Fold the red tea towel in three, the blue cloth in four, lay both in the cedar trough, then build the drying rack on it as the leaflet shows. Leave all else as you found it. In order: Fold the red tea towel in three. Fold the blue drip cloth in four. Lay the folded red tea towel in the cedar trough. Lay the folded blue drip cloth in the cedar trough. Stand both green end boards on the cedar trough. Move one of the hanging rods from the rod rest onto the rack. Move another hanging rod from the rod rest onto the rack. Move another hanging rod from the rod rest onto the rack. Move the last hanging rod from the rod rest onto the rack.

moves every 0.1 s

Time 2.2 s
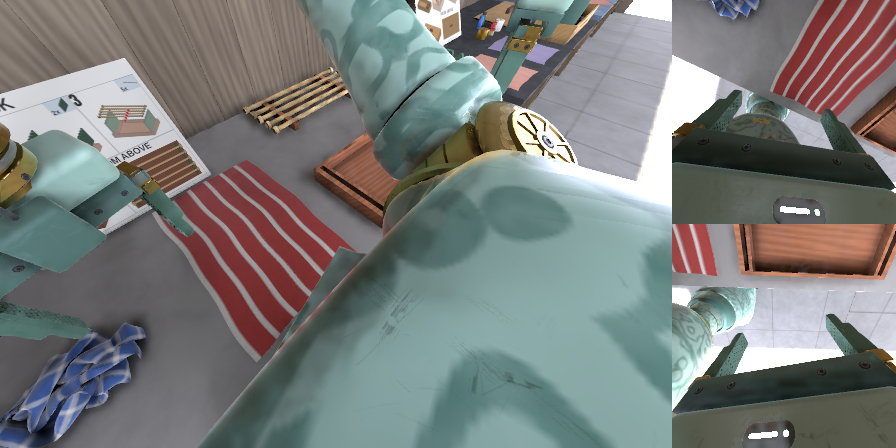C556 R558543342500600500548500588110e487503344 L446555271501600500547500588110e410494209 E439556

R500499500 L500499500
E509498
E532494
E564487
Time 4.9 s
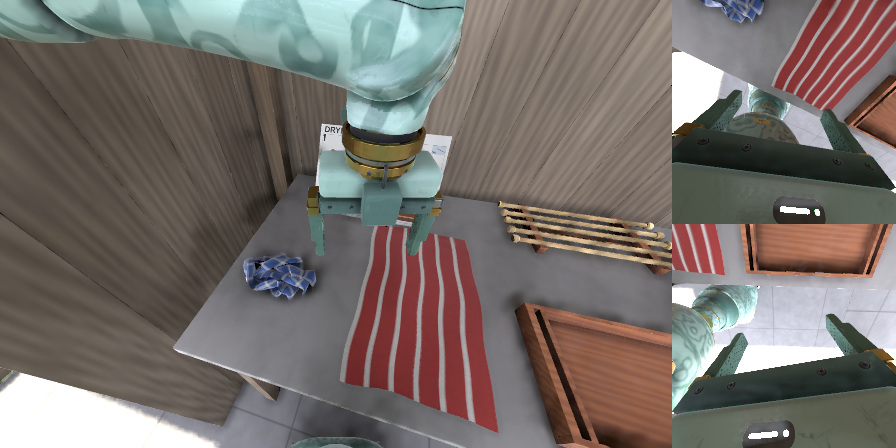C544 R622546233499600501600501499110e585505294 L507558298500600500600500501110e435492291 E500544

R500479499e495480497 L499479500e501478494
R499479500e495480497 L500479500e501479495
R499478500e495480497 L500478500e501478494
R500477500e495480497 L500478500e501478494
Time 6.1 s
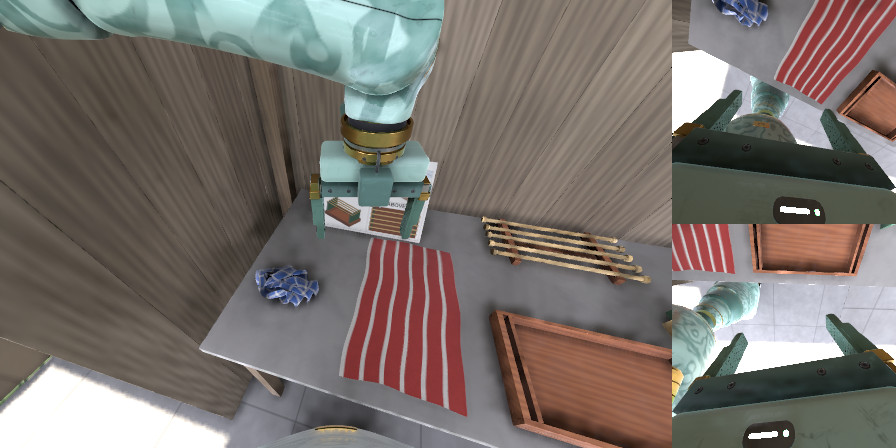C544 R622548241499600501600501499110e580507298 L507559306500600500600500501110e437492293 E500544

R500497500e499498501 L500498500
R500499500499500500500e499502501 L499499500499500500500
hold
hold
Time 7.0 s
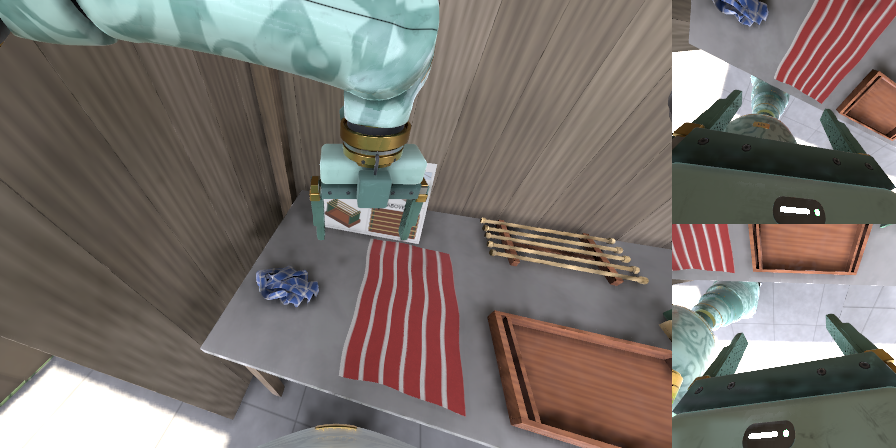C544 R622548242500600499600500499110e580508299 L506560306500600499600500501110e436492293 E500544

R499500499496503500500
R499500498496504499500
R499500498495504499500
R499500498494505499500
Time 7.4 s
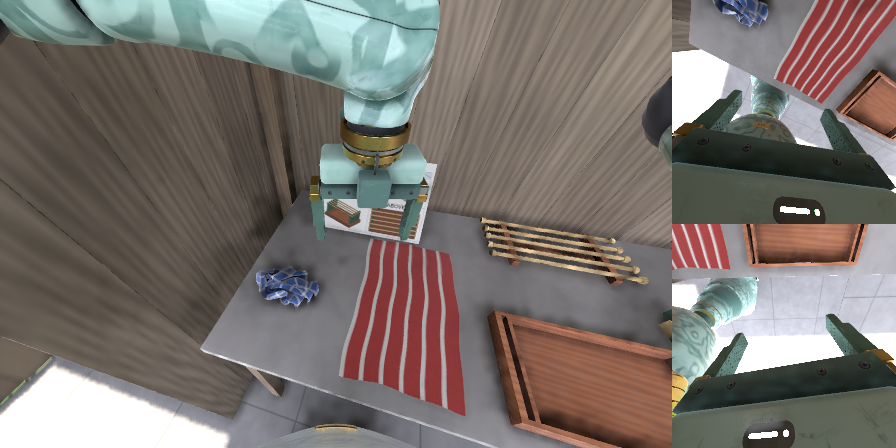C544 R622549241500600493600499494110e579513301 L506560306500600499600500501110e436492293 E500544

R499501498493506500500
R499502498492506499500
R499502497491507499500
R498501497490507498500
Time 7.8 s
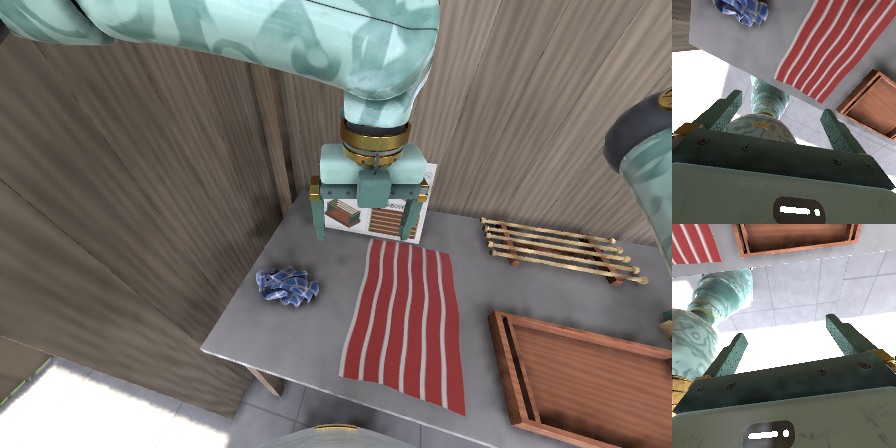C544 R622550240500598482599497485110e579522303 L506560306500600499600500501110e436492293 E500544

R498501496489508497500
R498502496488509497500
R499503496488509497500
R499503496487509496500
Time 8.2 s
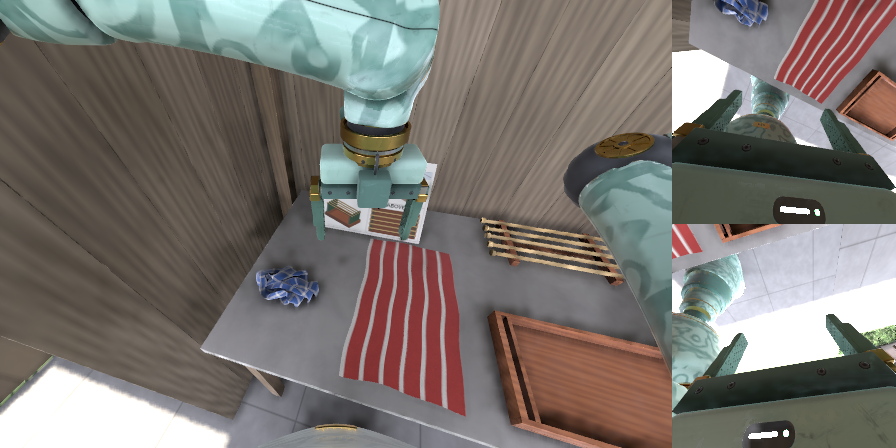C544 R621551239501594465596489474110e578535305 L507560306500600499600500501110e437492293 E500544

R498502495486510495500
R497502495485510494500
R497503495485510493500
R498503494484510492500
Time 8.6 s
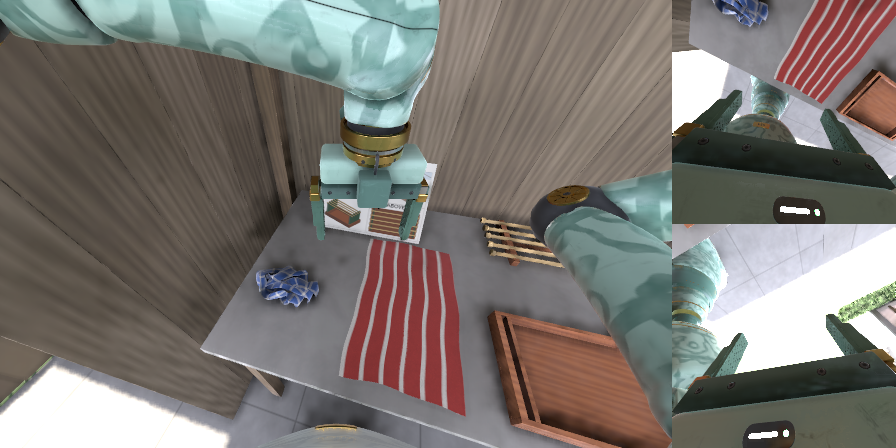C544 R620552237502584446590474465110e577552304 L507560306500600499600500501110e437492293 E500544

R498503493483510492500
R498502493483510491500e495544486
R497502492482510489500e495544483
R497502491482510488500e496546478
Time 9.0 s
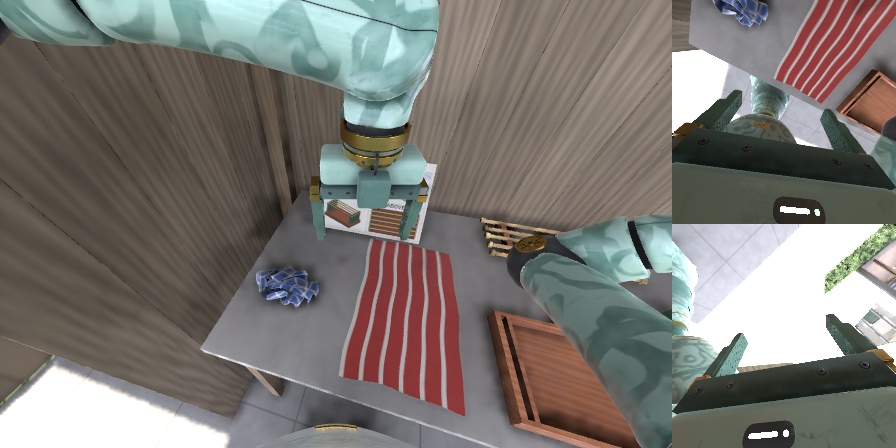C544 R619554234503567426579453461110e575571299 L506560306500600499600500501110e436492294 E500544

R497503491481509487500e497548473
R497502491481508486500e496546468
R497502490480507486500e496545464
R497500489479506485500e496543459
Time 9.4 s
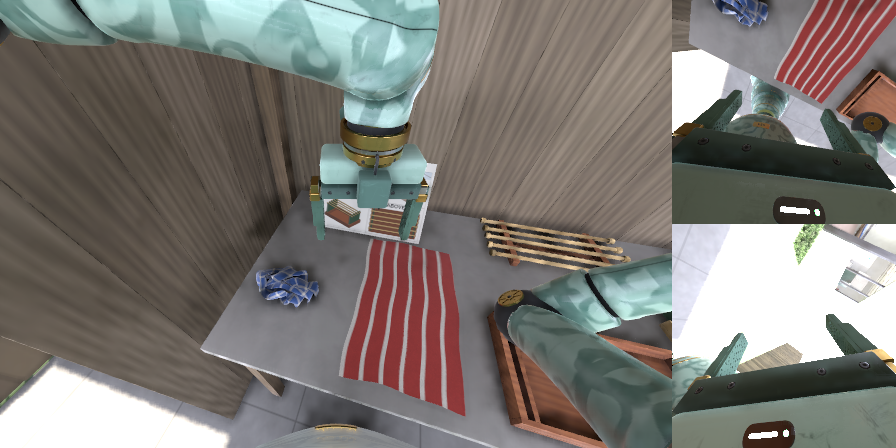C544 R618555231505543410563429470110e574591286 L507560306500600499600500501110e436492293 E500544

R497500489479505484500
R497500489479503483500
R497499488479502482500
R497498487478501482500
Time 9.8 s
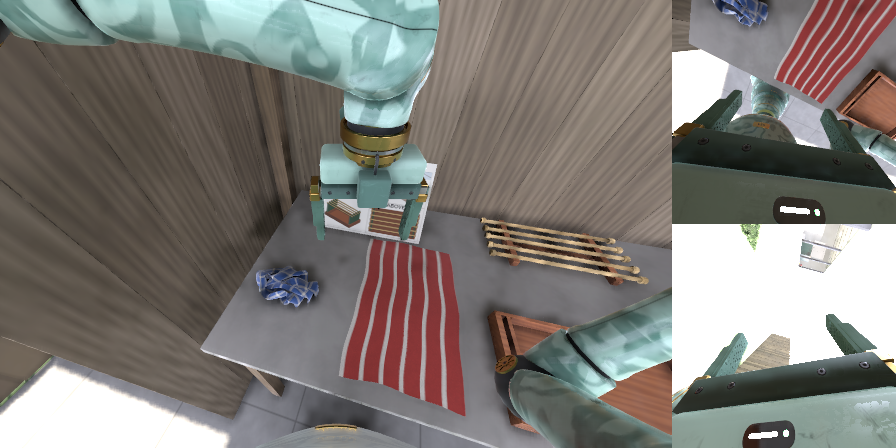C544 R617555226507511401541409492110e573607265 L506560306500600499600500501110e436492293 E500544

R497497487477499482500
R497495489477497481500e495518437
R497489494475495481500
R498478508471491482500
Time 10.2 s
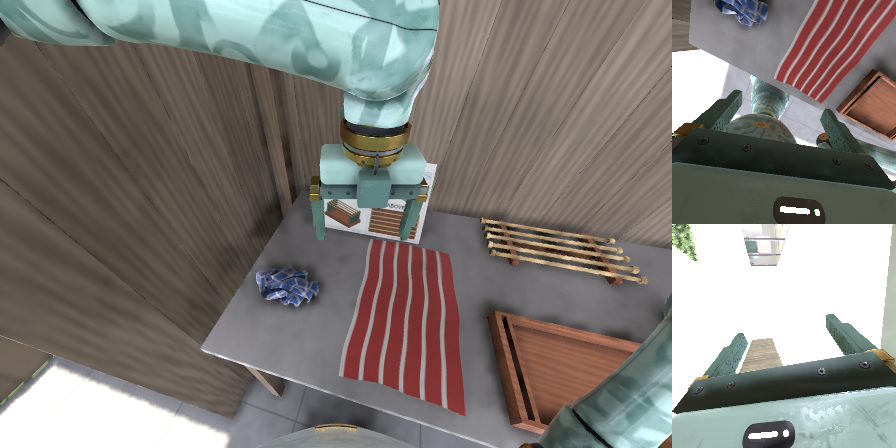C544 R616553222508475404515405526110e571615238 L507560306500600499600500501110e436492294 E500544

R498465535463487482500e529494436
R490459566457485483500e547483448
R475465587456488484500e556475465
R458479592457492482500e557470480
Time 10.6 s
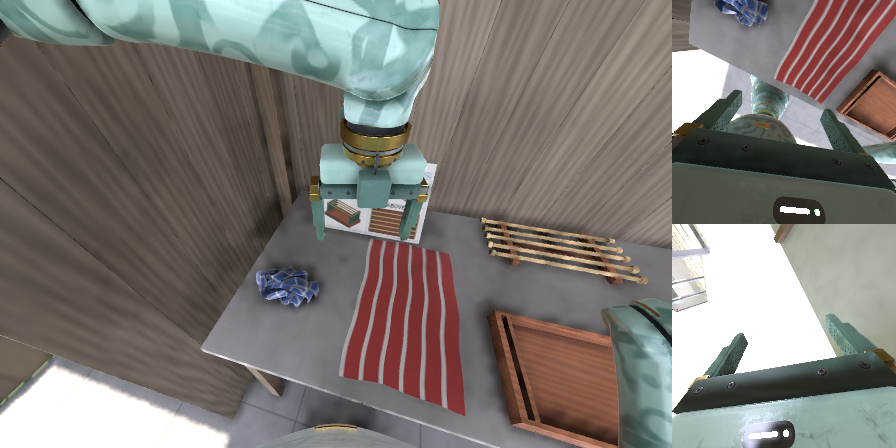C544 R611539246512425435484434574110e587610217 L506560306500600499600500501110e436492294 E500544

R442498587458494478500e556466486
R431519575459496474500e554462490
R425537561461496469500e552458496
R425549547463495467500e550454505
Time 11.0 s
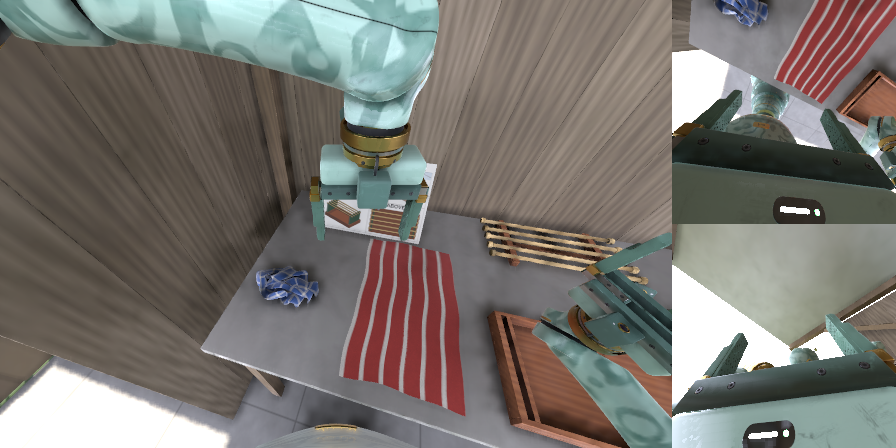C544 R585546278484402487465494593110e609595214 L507560306500600499600500501110e437493294 E500544

R430551537465494466500e548450515
R438546534467494467500e544448526 L500499500
R448540536467495468500e538447533
R459536538466497470500e531447533
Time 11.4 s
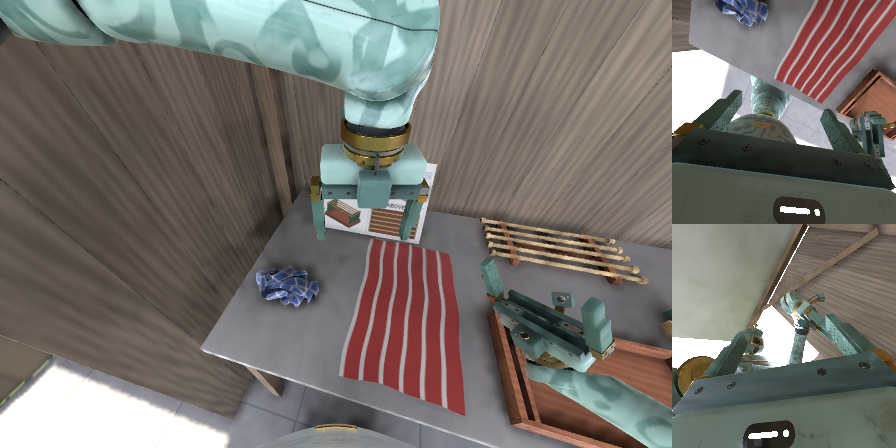C544 R559565293443422528467552579110e626576223 L507560306500600499600500501110e437492294 E500544

R470536536465499471500e525445530
R482540531465501472500e521443525
R494546523463503471500e515443519
R506552513462505471500e511443512
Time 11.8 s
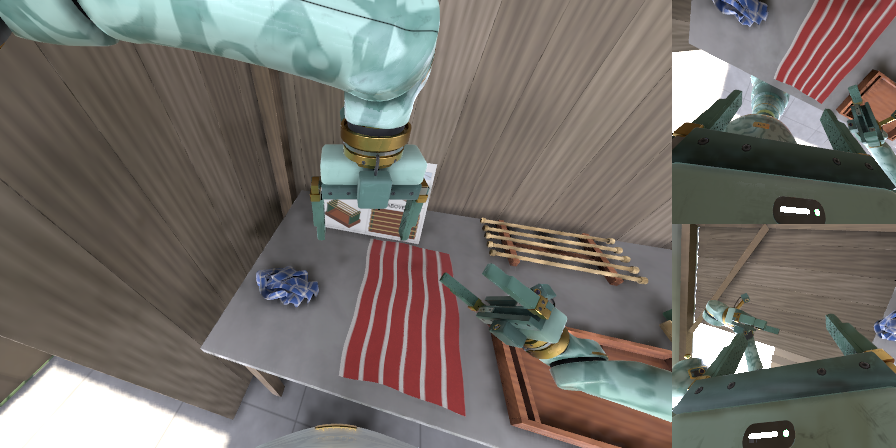C544 R550583305422472556496591541110e634555233 L507560306500600499600500501110e437492294 E500544

R516556501461506471500e507444508
R525557488462506472500e503449502 Le500500500
R530554476464505473500e500458496
R530549467468503475500e499469492
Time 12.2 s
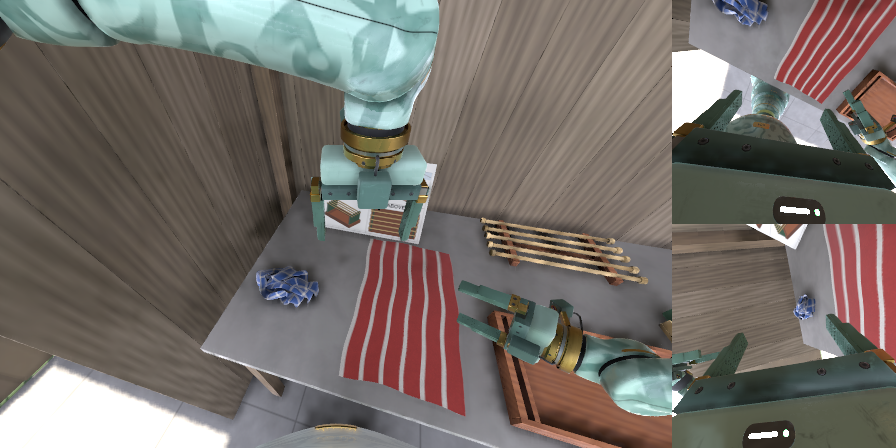C544 R560606302429535561535593488110e635535234 L507560306500600499600500501110e437492294 E500544

R523544460472499477500
R513540457477493479500
R501536458482487481500e500510497
R491534460487480484500e502522500
